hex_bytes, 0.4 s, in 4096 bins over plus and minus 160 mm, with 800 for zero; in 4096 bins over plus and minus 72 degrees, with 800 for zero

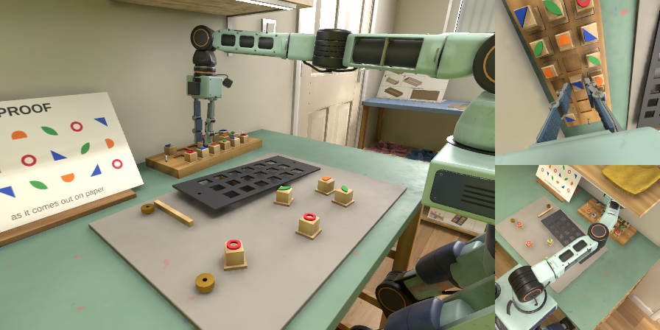R -138 235 860, -7 99 -8, 78 0 -63, 33. Base. Camera 301, 0 36 93, 100 0 0

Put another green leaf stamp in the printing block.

7DD8BA6F97FF7F77D5C30800800800
